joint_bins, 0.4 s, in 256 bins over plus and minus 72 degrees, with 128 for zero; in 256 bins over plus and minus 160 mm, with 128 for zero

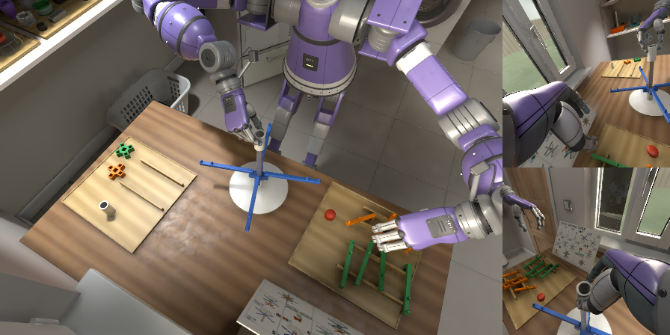R joints 126 51 -106 128 70 -39 82, 423 -4 304, -17 51 -85, 95 32 0, 13, tips 16 27 125, 15 65 126, 6 45 63, -10 43 56. L joints 81 56 -29 66 99 -94 -37, 526 362 318, -11 -24 -96, -68 72 -11, 45, tips 15 -17 124, 21 -77 125, 4 -77 125, -12 -78 122. Torso joints 479. Base. Camera 841 196 918, -45 -24 -86, -46 89 -1

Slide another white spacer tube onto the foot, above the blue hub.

113 127 123 126 103 134 138 0 128 128 128 128 128 128 128 128 128 128 128 128 128 128 128 128 128 128 128 120 128 128 128 128 128 128 128 128 128 128 128 128 128 128 128 128
